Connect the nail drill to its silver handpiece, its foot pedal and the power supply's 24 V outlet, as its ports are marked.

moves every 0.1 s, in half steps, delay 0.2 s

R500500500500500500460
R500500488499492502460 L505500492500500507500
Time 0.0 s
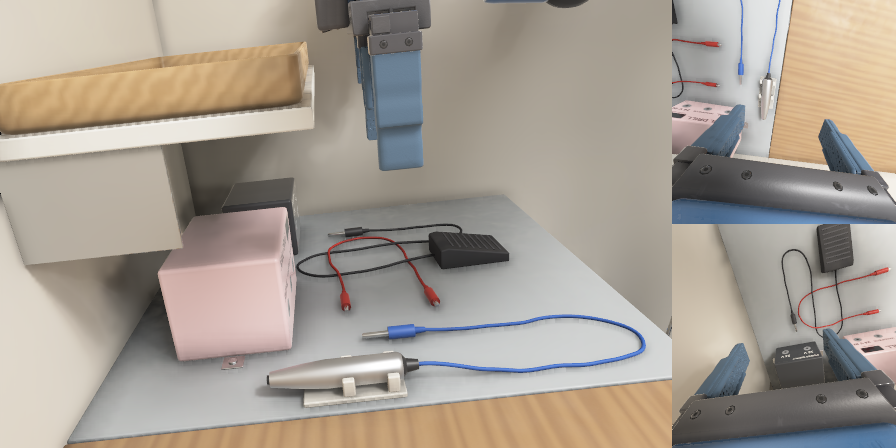C520 R511522467500600500502500400094e586488463 L508522349500600500502500400094e585486351

R502502471497478508460 L512498477499500516500
R504502453497464512500 L522498462500500523500
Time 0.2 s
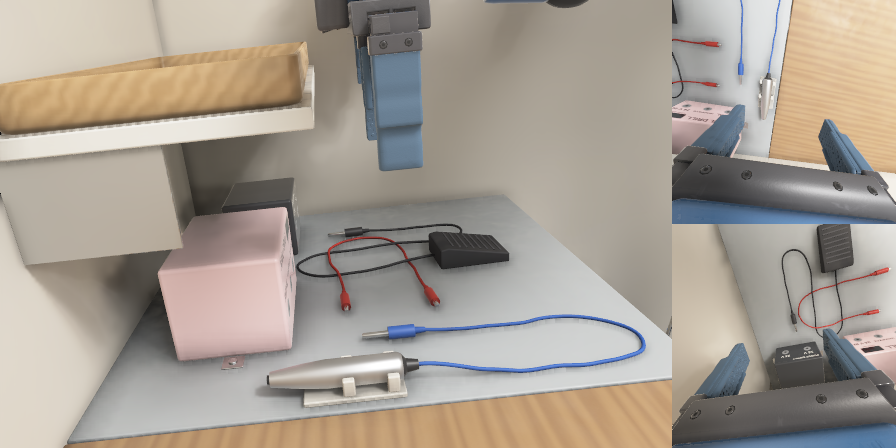C520 R511522467500600500503500400094e586488463 L508522349499600500502500400094e585486351

R504502437495456516460 L527496449500500531500
R504504429494450517460 L529494445499500535500
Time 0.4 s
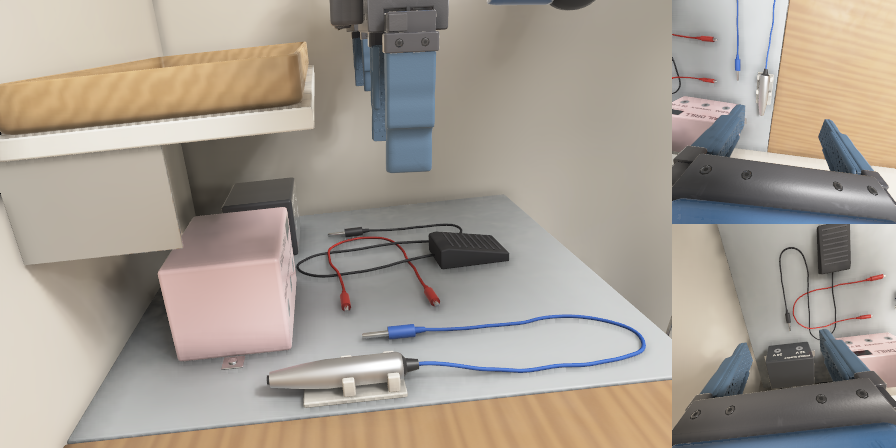C520 R511522463497600499514499401079e588489462 L510522346492600500502500400094e589488351

R505506428492448516471 L529494445498500537500
R502504428490448515500 L529496445498500537500
